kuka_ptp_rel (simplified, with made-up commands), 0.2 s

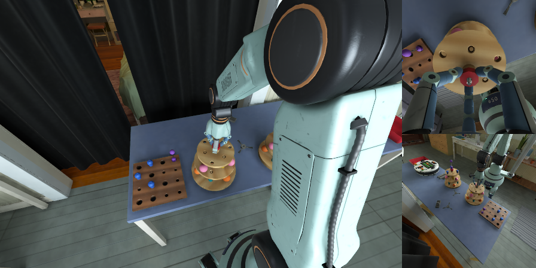R joints 15 10 120 4 42 143, 372 -100 208, 1 1 -100, -95 -32 -1, 28, tips 0 -21 147, 19 11 146, -20 11 146. Torso joints 277. Base. Camera 41 170 745, 58 -34 -74, -51 -86 0

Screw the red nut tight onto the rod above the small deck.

PTP_REL {A1 0.11, A2 0.05, A3 -0.02, A4 0.02, A5 -0.09, A6 16.82}
GRIP(13.2)
